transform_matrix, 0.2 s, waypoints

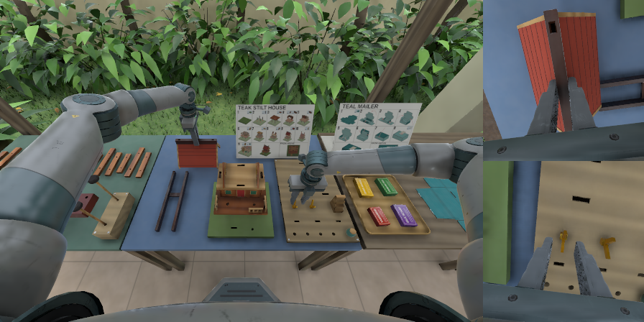R 491 -246 849, 0 0 -100, 0 -100 0, 35. L 782 226 927, 0 0 -100, -100 1 0, 16. Base. Head 0 50. Camera 136 -1 1549, 64 0 -77, 0 -100 0
right matrix: 1.000 0.005 0.000 0.491 0.005 -1.000 0.001 -0.246 0.000 -0.001 -1.000 0.849; gripper: 0.035
left matrix: -0.005 -1.000 -0.002 0.782 -1.000 0.005 0.002 0.226 -0.002 0.002 -1.000 0.927; gripper: 0.016
base: 0.000 0.000 0.000
head: 0.000 0.872

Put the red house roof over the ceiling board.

right matrix: 1.000 0.005 0.001 0.490 0.005 -1.000 0.001 -0.246 0.001 -0.001 -1.000 0.850
left matrix: -0.005 -1.000 -0.001 0.780 -1.000 0.005 0.002 0.225 -0.002 0.001 -1.000 0.949; gripper: 0.000
